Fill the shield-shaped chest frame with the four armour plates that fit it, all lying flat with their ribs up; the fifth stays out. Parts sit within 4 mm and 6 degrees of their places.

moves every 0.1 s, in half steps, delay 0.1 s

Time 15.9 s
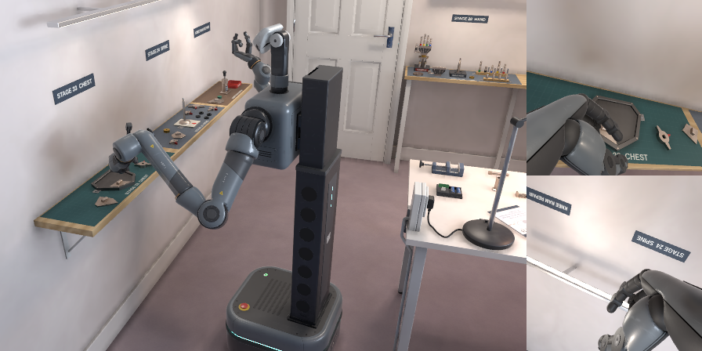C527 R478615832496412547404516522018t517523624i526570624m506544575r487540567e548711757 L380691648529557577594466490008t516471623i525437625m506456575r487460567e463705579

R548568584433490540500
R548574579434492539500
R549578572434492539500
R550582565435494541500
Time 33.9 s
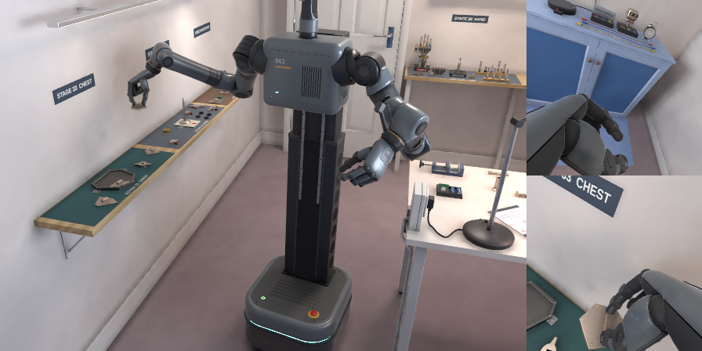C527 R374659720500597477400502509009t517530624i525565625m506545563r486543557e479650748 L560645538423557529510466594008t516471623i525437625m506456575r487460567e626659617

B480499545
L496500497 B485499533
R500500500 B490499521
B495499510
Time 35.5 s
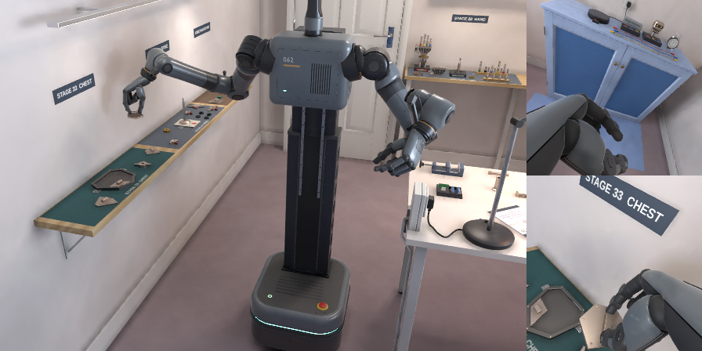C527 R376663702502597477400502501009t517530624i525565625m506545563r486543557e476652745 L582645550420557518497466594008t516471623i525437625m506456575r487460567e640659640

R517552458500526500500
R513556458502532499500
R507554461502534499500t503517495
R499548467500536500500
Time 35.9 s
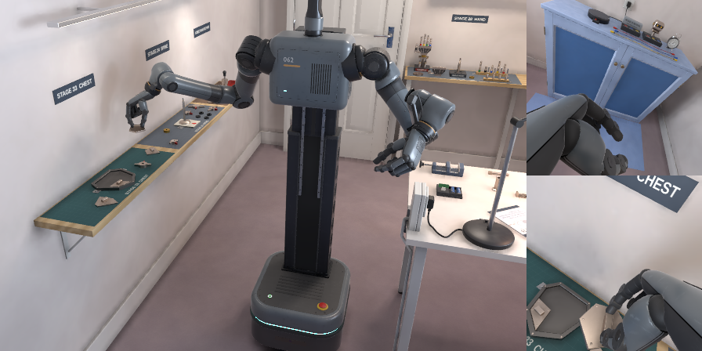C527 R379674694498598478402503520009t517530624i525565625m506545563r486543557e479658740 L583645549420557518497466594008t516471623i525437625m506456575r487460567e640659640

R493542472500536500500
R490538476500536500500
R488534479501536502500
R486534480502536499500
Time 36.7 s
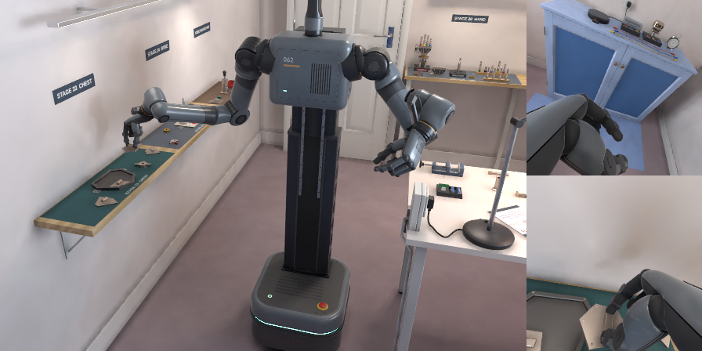C527 R373690684488598482427503568009t516530624i525565625m506545563r486543557e474669720 L582645549420557518497466594008t516471623i525437625m506456575r487460567e640659640

R480524487500536500500
R479524488500536500500
R477522489500536500500
R475522490500536500500
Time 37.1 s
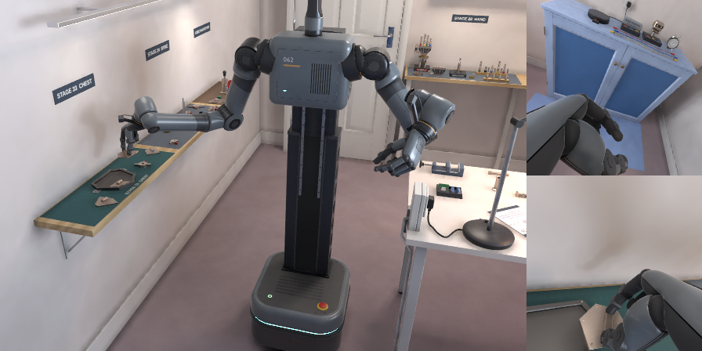C527 R369696682484598486448503586009t516530624i525565625m506545563r486543557e468670710 L582645549420557518497466594008t516471623i525437625m506456575r487460567e640659640

R473522491501536502500
R472520494501538502500
R472520494500536500500
R472520494500534500500
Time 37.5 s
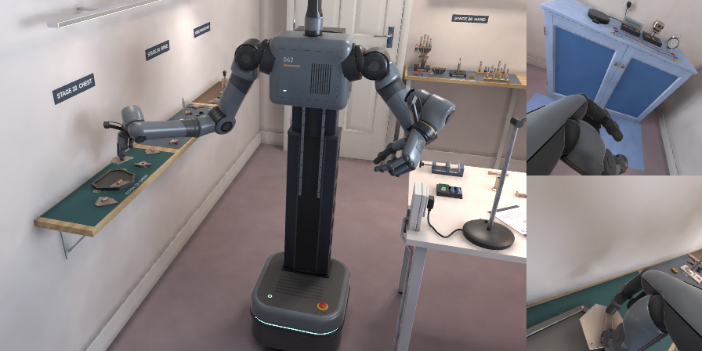C527 R363701680481598492474503596009t516530624i525565625m506545563r486543557e460670698 L582645549420557518497466594008t516471623i525437625m506456575r487460567e640659640

R476524496500530500500
R483528497500524500500
R487530497500516500500
R493530499500508500500
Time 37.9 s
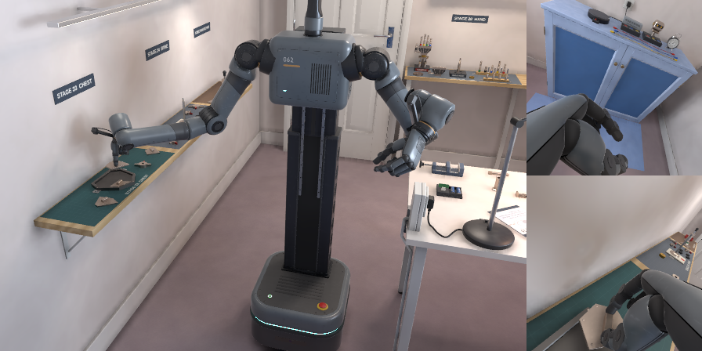C527 R358707679480598496494503600009t516530624i525565625m506545563r486543557e453666689 L582645549420557518497466594008t516471623i525437625m506456575r487460567e640659640

R497522499499504503500
R500514500
R502506499500500500500
hold
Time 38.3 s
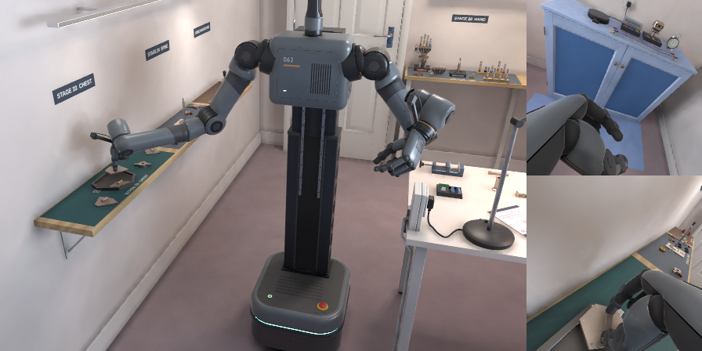C527 R357712679479598496497503600009t516530624i525565625m506545563r486543557e452665687 L582645549420557518497466594008t516471623i525437625m506456575r487460567e640659640

R500498500
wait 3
R501500497
R501504497500502500500
R502508495498504501500
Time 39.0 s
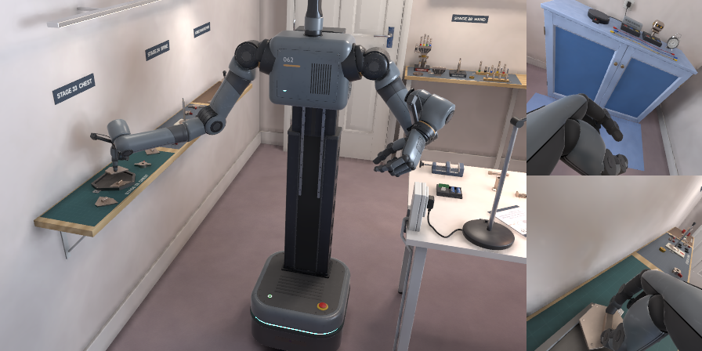C527 R357712679479598496497503600009t516530624i525565625m506545563r486543557e452665686 L582645549420557518498466594008t516471623i525437625m506456575r487460567e640659640

R502508495
R502510499499502498500
R500510500
R500508500
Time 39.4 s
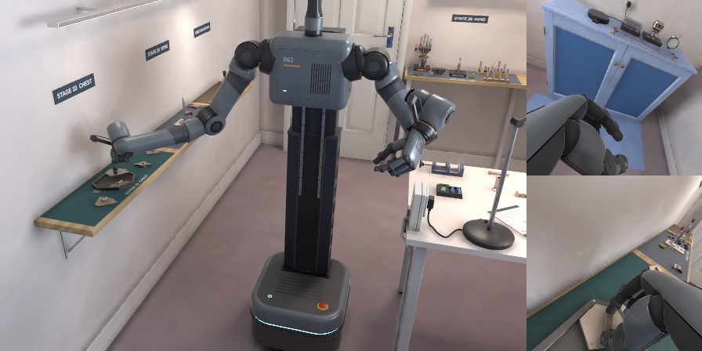C527 R357715678480598496500504600009t516530624i525565625m506545563r486543557e452665685 L582645549420557518497466594008t516471623i525437625m506456575r487460567e640659640

R501508502
R499506503
R500504504
R500502504
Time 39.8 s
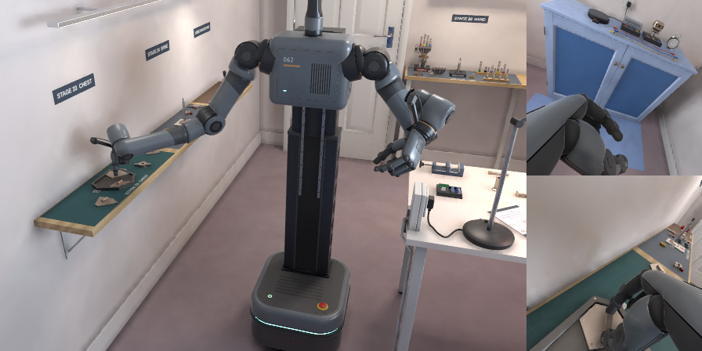C527 R357717678480598496500504600009t516530624i525565625m506545563r486543557e452665685 L582645549420557518497466594008t516471623i525437625m506456575r487460567e640659640

R500502504
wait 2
R499500503t501508498i499492498
R499498503t500501500i500499500
Rt500499500i500501500
R498496501t500499500i500502500
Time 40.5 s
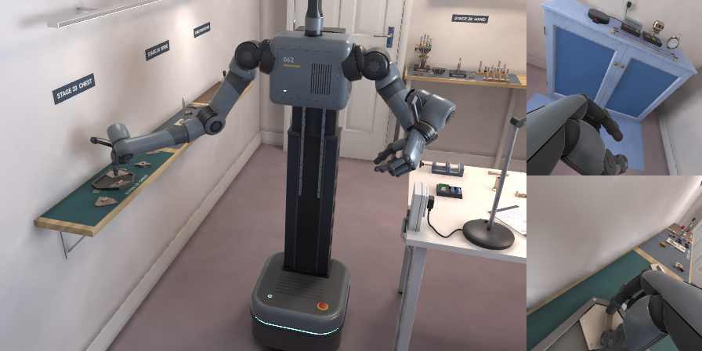C527 R357716679480598496500504600011t516528624i525566625m506545563r486543557e452665685 L583645549420557518497466594008t516471623i525437625m506456575r487460567e640659641

R500494500t500499500i500503500
R500490500t501498500i500503500
R500484500t501494499i500505500m500499504r500499504
R500476500i500502500m500498507r500498506
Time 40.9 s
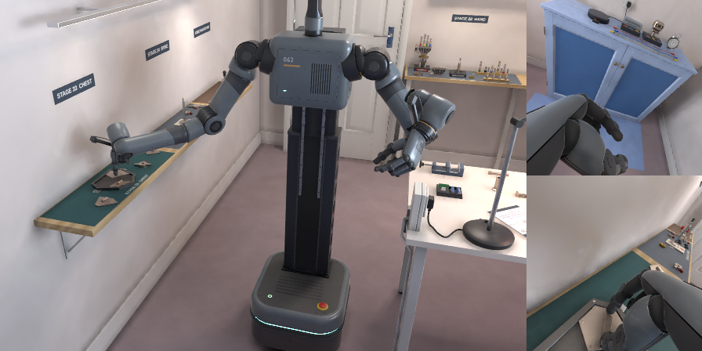C527 R357715679480598496500504600014t516526624i525568625m506545563r486543557e452665685 L582645549420557518498466594008t516471623i525437625m506456575r487460567e640659640

R500470500t500497500m500499508r500498507e498500510
R500470500m500500506r500499505
R501482502t500501500m500501505r500500504
hold
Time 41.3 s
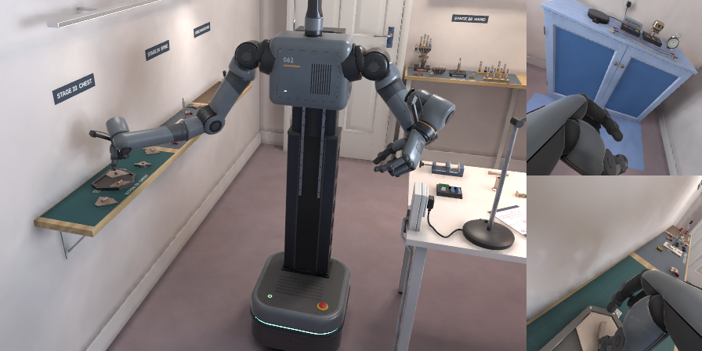C527 R357710679480598496500504600019t516521624i526571625m506543571r487540564e451665687 L582645549420557518498466594008t516471623i525437625m506456575r487460567e640659640

R502500499
Rm500500501
hold
R501496502497498504500
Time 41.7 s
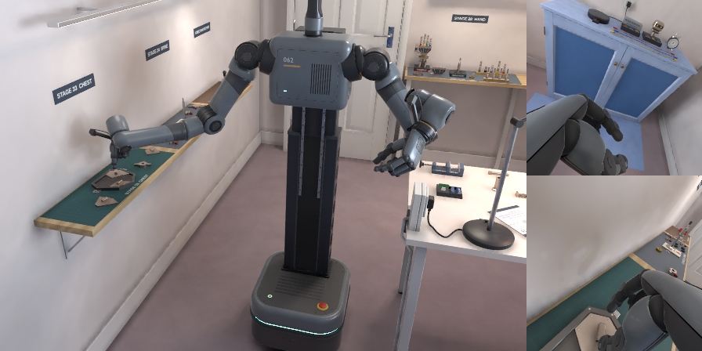C527 R357709679480598496500504600018t517522624i526570625m506544574r487541566e451665687 L582645549420557518498466594008t516471623i525437625m506456575r487460567e640659640

R503492505495494507500
R506486513493490512500
R509480518490486516500
R512474521487484520500
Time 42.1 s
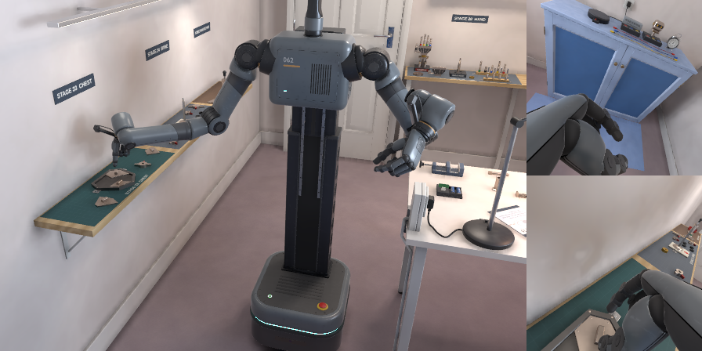C527 R358706681473596490494508599018t517522624i526570625m506544575r487541566e455667690 L582645549420557518497466594008t516471623i525437625m506456575r487460567e640659640

R514472524485480523500
R513470527483478524500
R513468527484478521500
R514468529485476519500
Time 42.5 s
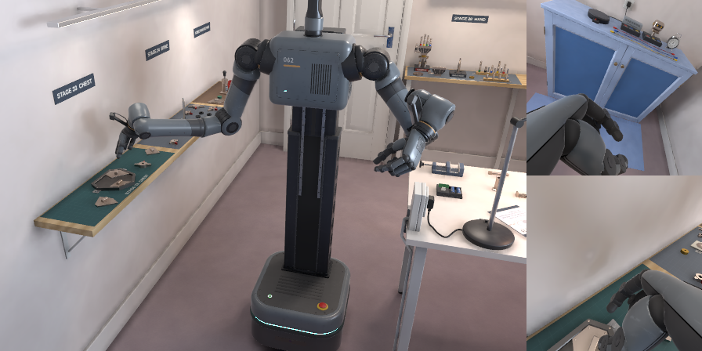C527 R360699686460588475477517596018t517522624i526570625m506544575r487541566e467672701 L583645549420557518498466594008t516471623i525437625m506456575r487460567e640659640

R514468533484474517500
R513466536485472514500e547494559
R514464538486470512500
R515464539487468509500
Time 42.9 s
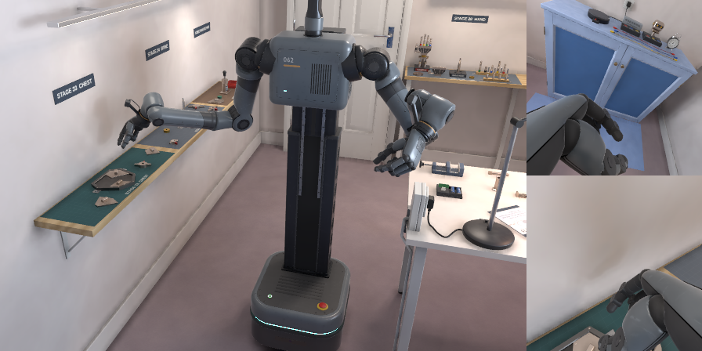C527 R363692692457579457456523587018t516522624i526570625m506544575r487541566e478672713 L583645549420557518498466594008t516471623i525437625m506456575r487460567e640659640

R515466539489466505500
R513468540491466504500
R513468540493466504500
R514468542496464502500
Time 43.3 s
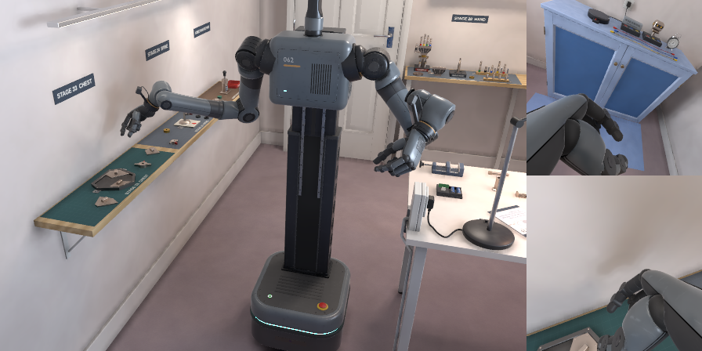C527 R367683702467573440432527569018t516522624i526570625m506544575r487541566e485667729 L583645549420557518498466594008t516471623i525437625m506456575r487460567e640659640

R512468543496464500500e505456569
R514472542497464499500e501452566
R513476540499464498500
R513478540499464498500
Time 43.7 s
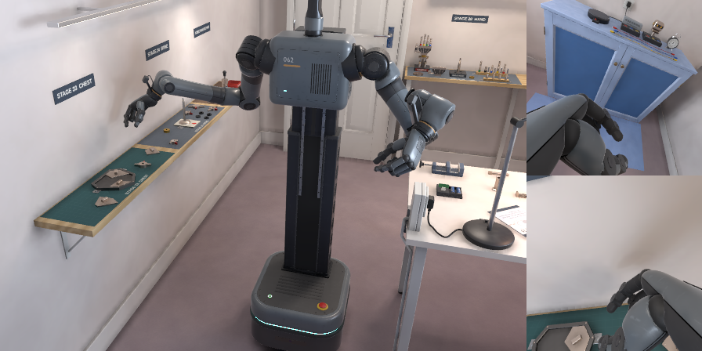C527 R370677709483572433418527550018t516522624i526570625m506544575r487541566e486659739 L583645550420557518498466594008t516471623i525437625m506456575r487460567e640659640

R513478540499464498500
R513482540497464499500
R513486540497464499500
R510488535497468499500
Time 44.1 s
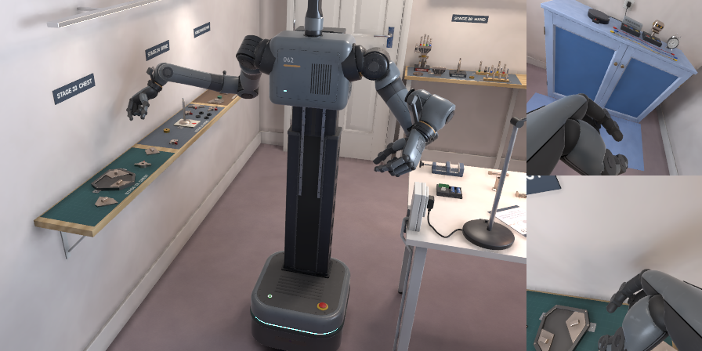C527 R373673718502571430408528526018t516522624i526570625m506544575r487541566e485650749 L583645549420557518498466594008t516471623i525437625m506456575r487460567e640659640

R510490529499474498500
R508494521499480498500
R504496513498486501500
hold
